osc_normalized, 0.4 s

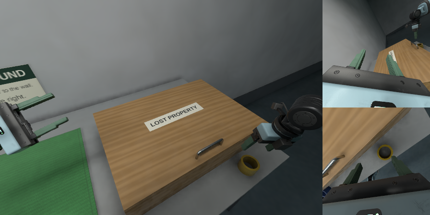R 458 -345 163, 18 12 -98, 3 -99 -11, 85. L 436 276 362, 59 -80 12, -52 -49 -70, 61. Base. Head 0 40. Camera 142 0 615, 76 0 -64, 0 -100 0

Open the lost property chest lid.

[-0.064, 0.162, 0.243, 0.153, -0.080, -0.409, -0.43, 0.000, 0.000, 0.000, 0.000, 0.000, 0.000, -0.10, 0.000, 0.000, 0.000, 0.000, 0.000]
